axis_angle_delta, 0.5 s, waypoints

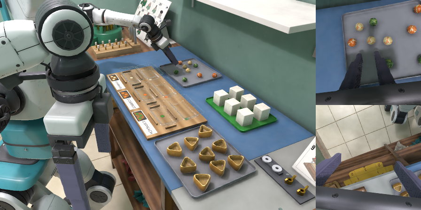R 342 -376 262, 0 0 -100, 0 100 0, 128. L 456 586 55, 49 28 -83, 51 -86 0, 29. Base. Camera 485 -688 616, -8 83 -55, 100 8 -1

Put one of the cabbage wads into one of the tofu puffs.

right position: 0.0 0.0 0.0
left position: 3.5 0.7 0.0; rotation: -0.14 0.18 0.97 19.1
base: 0.0 0.0 0.0
